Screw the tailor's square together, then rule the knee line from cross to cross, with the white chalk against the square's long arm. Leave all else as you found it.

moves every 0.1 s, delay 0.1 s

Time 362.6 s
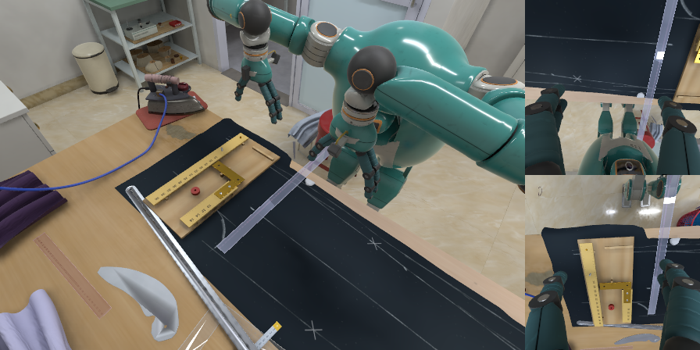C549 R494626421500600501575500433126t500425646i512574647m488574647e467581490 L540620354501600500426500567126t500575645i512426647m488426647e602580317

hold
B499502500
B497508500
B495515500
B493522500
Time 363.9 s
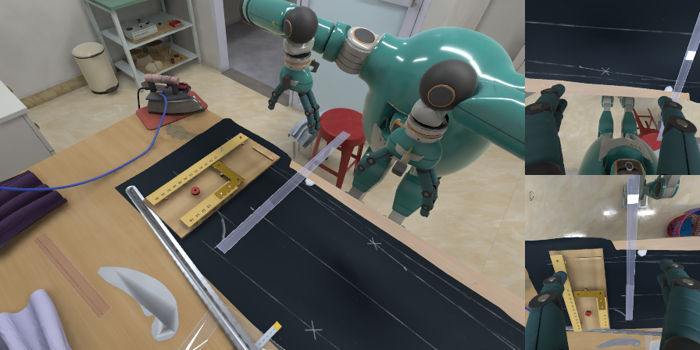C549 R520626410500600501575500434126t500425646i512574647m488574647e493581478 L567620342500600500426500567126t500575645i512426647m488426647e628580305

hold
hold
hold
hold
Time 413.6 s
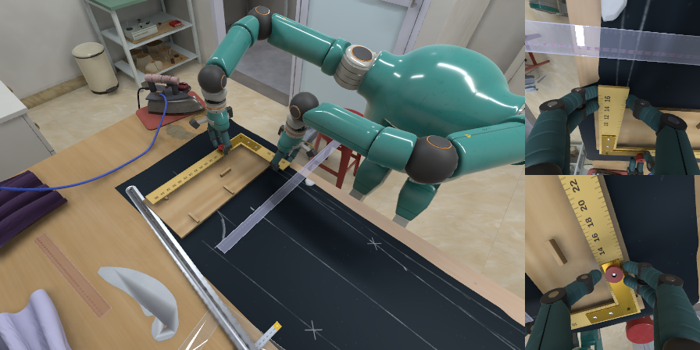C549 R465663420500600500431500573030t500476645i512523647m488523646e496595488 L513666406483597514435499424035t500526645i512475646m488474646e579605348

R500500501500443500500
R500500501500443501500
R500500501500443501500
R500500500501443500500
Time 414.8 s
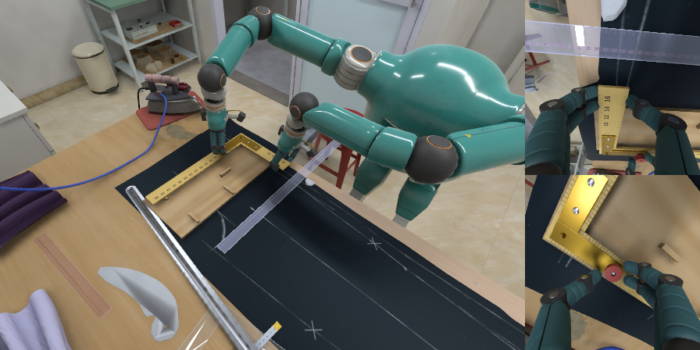C549 R465663421500600500518500402030t500476645i512523647m488523646e496595488 L513666406483597514435499424035t500526645i512475646m488474646e579605348

R500500499500442501500
R500499500501443501500
R500499499501443500500
R500500499500443500500e500498498
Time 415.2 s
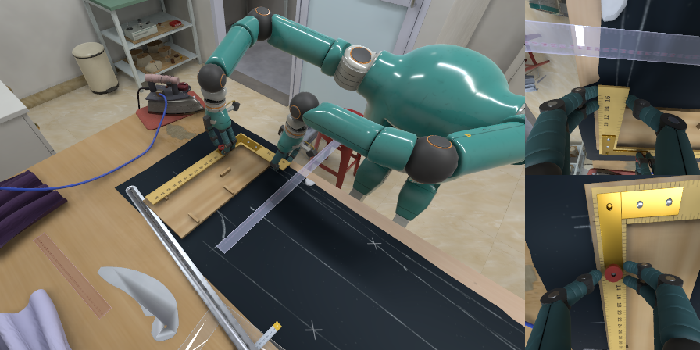C549 R464663421500600500586500450030t500476645i512523647m488523646e496595488 L513666406483597514435499424035t500526645i512475646m488474646e579605348

R500501499500443500500
R500499499500443501500
R500500500500443501500
R500500500500443500500
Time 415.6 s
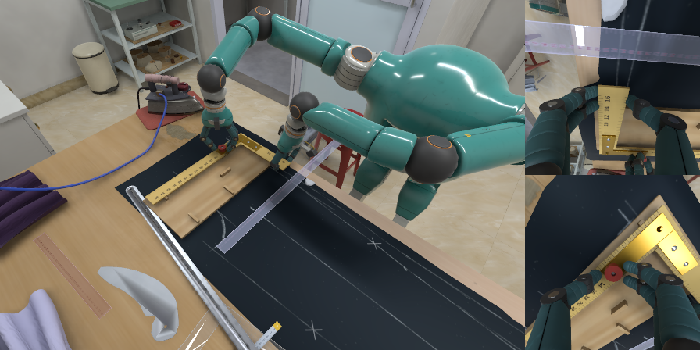C549 R464663420500600500595500532030t500476645i512523647m488523646e496595487 L513666406482597514435499424035t500526645i512475646m488474646e579605348

R501500500500447500500
R501500499500467501500
R500500500500487501500
hold
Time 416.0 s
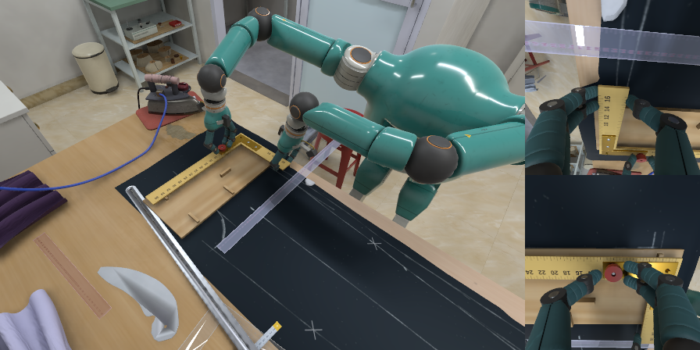C549 R465663420500600500559500581030t500476645i512523647m488523646e496595487 L513665406482597514435499424035t500526645i512475646m488474646e579605348

hold
Rt500504500i500495500m500497500
R500500501500501499500m500496500
Rt500504500i500495500m500496500
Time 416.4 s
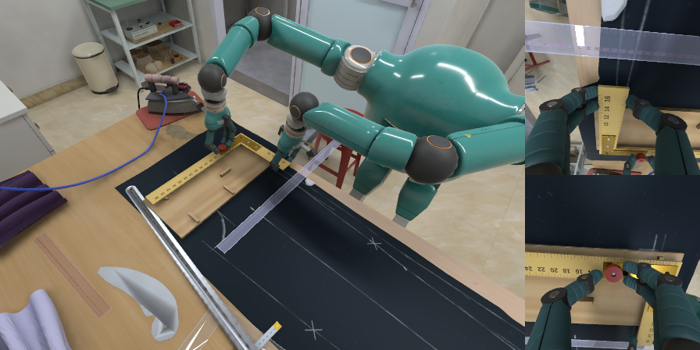C549 R465663420500600500558500581025t500479645i512520647m488521646e496595488 L513665406482597514435499424035t500526645i512475646m488474646e579605348

R500500500500501500500t500504500i500495500m500496500
R500500500500507500500t500504500i500495500m500496500
R500500500500517500500t500499500m500496500
R500500500500534500500t500503499i500497499m500498500
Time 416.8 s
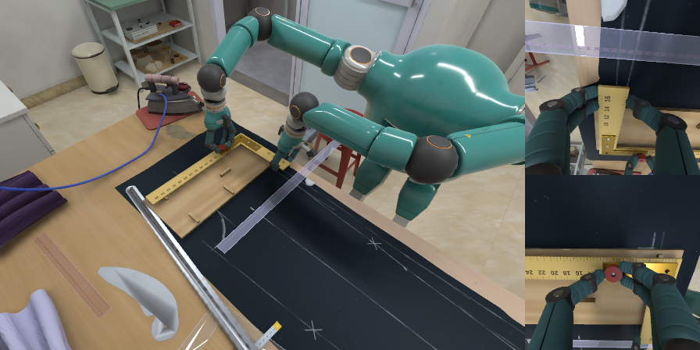C549 R465663420500600500568500573019t500481646i512516647m488518647e496595488 L513665406482597514435499424035t500526645i512475646m488474646e579605348

R500500500500549500500t500510496i500493497m500494498
R499500501500555499500t500518493i500489496m500489496e501497499
R499500501500556499500t500519492i500487495m500487495
R500499500500556500500i500486495m500486495
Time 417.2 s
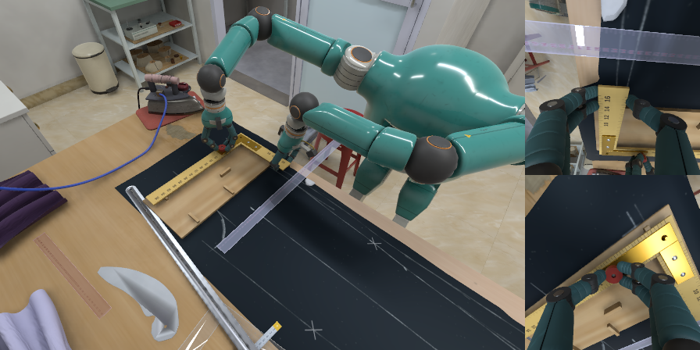C549 R464663420501600500600499504015t500484645i512514646m488516646e496595487 L513666406483597514435499424035t500526645i512475646m488474646e579605348

R500500501500556500500i500486494
R500500501500556499500t500515494i500488495m500488495
R500500501500556499500t500516493i500487495m500487495
R501499501500556500500
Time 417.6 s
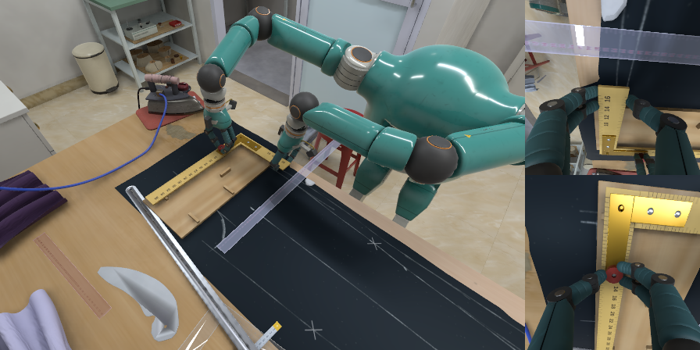C549 R464663421501600500570500429014t500484645i512514646m488516646e496595488 L513665406482597514435499424035t500526645i512475646m488474646e579605348

R501499501500557500500t500514494i500488496m500489496
R500500500500557499500t500516493i500487495m500487495
R500500500500557499500
R500500500500556500500t500513495i500489496m500489496
